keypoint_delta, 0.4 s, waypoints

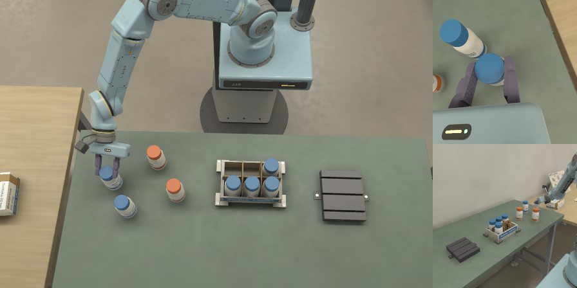R -350 1090 385, -15 56 -81, -98 0 18, 39. Camera 1194, -2 92 39, 100 2 0

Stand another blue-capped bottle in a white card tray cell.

R527425500465501506538501492
